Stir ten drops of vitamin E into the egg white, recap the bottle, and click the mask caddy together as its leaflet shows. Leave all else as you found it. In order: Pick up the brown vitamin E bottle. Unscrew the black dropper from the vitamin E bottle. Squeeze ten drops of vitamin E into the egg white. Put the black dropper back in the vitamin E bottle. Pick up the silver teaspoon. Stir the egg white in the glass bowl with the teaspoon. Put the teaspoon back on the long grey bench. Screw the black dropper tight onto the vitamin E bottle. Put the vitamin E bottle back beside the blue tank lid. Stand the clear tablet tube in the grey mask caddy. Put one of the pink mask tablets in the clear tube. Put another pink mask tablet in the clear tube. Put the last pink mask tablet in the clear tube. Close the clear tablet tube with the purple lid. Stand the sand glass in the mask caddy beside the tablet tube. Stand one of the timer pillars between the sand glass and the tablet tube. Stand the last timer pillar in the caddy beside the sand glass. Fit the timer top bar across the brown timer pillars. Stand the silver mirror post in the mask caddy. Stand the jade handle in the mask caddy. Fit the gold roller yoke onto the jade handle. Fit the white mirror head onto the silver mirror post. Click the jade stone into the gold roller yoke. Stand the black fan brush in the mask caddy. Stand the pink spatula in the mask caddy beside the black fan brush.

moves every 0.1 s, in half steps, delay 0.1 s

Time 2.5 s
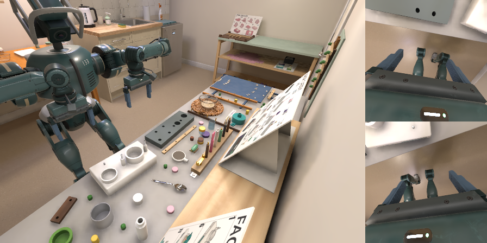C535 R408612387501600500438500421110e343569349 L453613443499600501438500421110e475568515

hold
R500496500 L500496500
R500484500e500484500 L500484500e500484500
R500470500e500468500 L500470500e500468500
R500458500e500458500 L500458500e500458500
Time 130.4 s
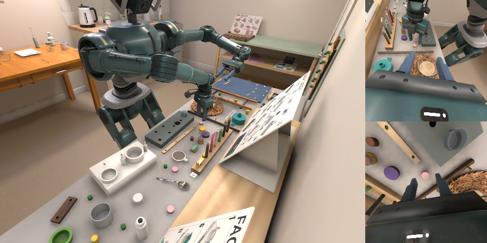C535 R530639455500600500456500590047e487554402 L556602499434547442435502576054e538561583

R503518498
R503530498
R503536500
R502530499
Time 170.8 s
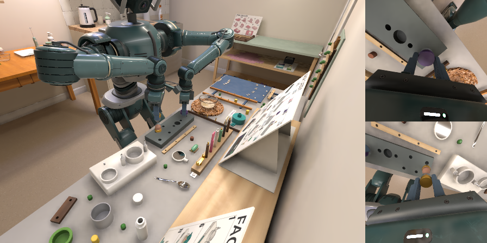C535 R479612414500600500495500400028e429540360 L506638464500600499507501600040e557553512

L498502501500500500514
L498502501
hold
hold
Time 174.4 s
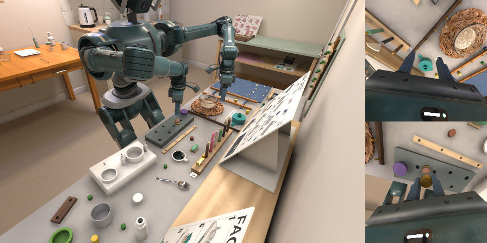C535 R499627446500600500493500400028e472545381 L552612461500600499507501600054e557542536

R500510500
R500510500
R500510500
R500510500
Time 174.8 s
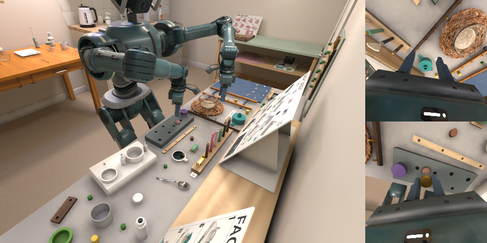C535 R499629446500600500493500400028e472546381 L552612461500600499507501600054e557542536

R500508500
hold
hold
R500502500 L510500513
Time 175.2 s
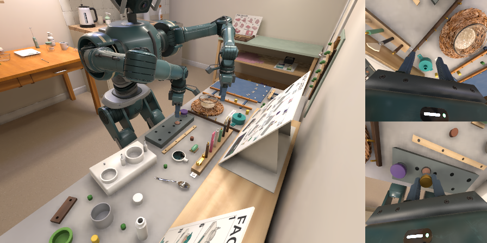C535 R499630446500600500493500400028e473546382 L552612461500600498507502600054e557542536

R500500500500500500514 L519500528
L533500550
R500496500 L546500571
R500484500 L554500582
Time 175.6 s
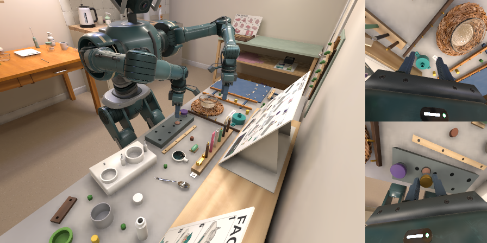C535 R499630446500600500493500400037e473546382 L557612467500600498507502600054e556543542

R502470499 L556500583e478506574
R510458497500510500500 L554500585e477508565
R524452495500522500500 L551500577503500500500
R547462489498542501500e502476509 L538500557
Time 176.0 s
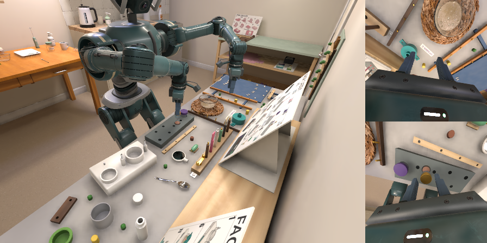C535 R500624446500600500490500401042e471543381 L569612485500600498507502600054e552545559

R566478485498558501497e510484517 L524500535
R574486484500566500500 L513500518
R574486484500566500500
R574486484499566498500
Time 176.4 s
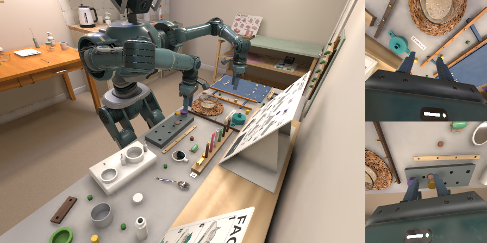C535 R513617443499600500451500413039e473540384 L575612494499600499507501600054e550547565

R574486484499566498500
R574486484498566501500
R574486484500566500500
R576486485499566498500
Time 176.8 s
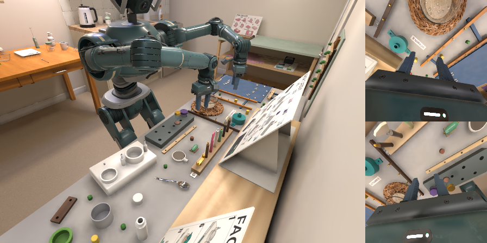C535 R532613439499600500411499453039e479541391 L575612494500600499507501600054e550547565

R574486484497566500500e526498541
R574486484499566498500e528502544
R569490485499564498500e525508543 L498502501
R556498488499558498500
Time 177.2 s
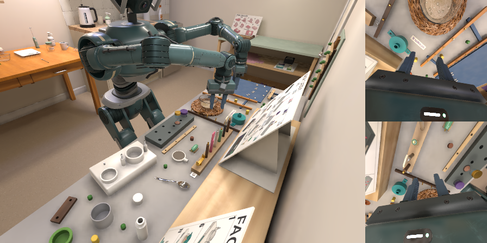C535 R546610436499600500400499497039e483541398 L575612494500600499507501600054e550547565

R541508491499546498500 L500500500
R528524494500528500500
R521534494
R513536498499502498500
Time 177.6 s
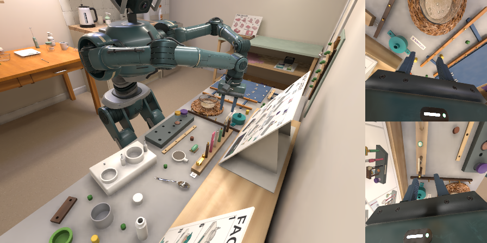C535 R556612433499600500405499531039e488545405 L575612494500600499507501600054e550547565

R504530499
R500518500
hold
hold
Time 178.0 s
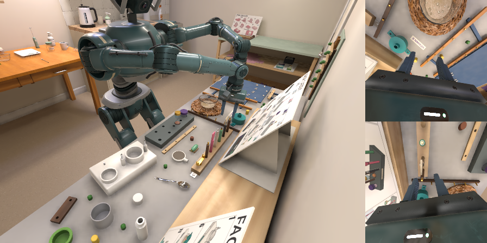C535 R558619433500600500405500532039e489549406 L575612494500600499507501600054e550547565

R500500500
hold
hold
R510510497501500502485
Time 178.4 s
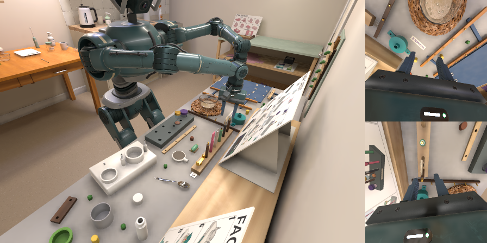C535 R558619433500600500405500532039e489549406 L575612494500600499507501600054e550547565

R519520495
R518536497
R509546498
R503544500
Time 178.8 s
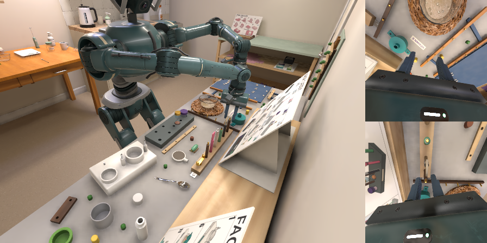C535 R561623432499600500405499532025e491554410 L575612494500600499507501600054e550547565

R502534499
R500520500
hold
hold
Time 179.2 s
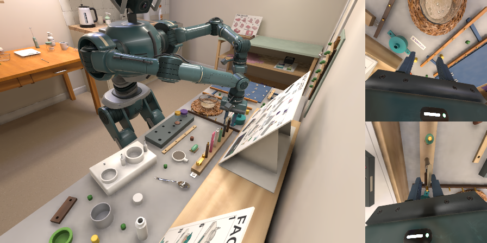C535 R561631432499600500405499532024e491558411 L575612494500600499507501600054e550547565

R500498500502500499476
hold
R500500500500500500500
hold
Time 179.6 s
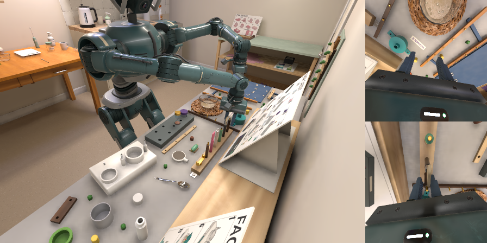C535 R561631432500600501405500532015e491558410 L575612494500600499507501600054e550547565

hold
hold
hold
hold
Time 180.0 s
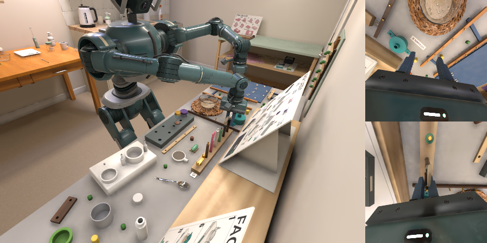C535 R561631432500600500405500532011e491558410 L575612494500600499507501600054e550547565

R500486500
R500468500
R497444500
R490430503
